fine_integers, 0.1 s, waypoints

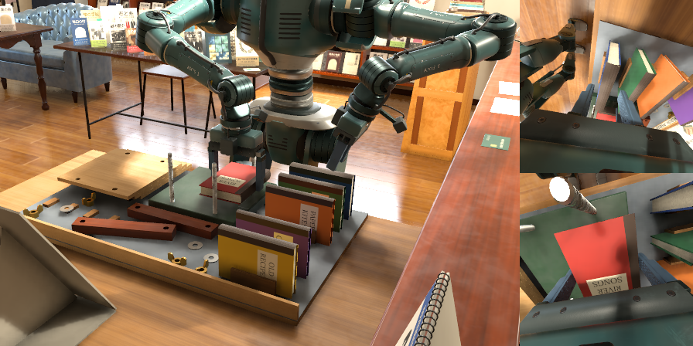R 430 96 81, 0 1 -100, -7 100 1, 105. L 345 299 146, 2 -34 -94, 100 6 0, 44. Base. Camera 1364 686 603, -79 -45 -42, -50 87 2
43035,9574,8067,1068,-31351,-184,10458,34468,29925,14570,19649,20913,-3504,4374,0,0,0

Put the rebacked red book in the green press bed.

43029,9605,5876,1095,-31366,-225,9468,34358,30012,10807,19766,20779,-3507,4375,-14,-69,1
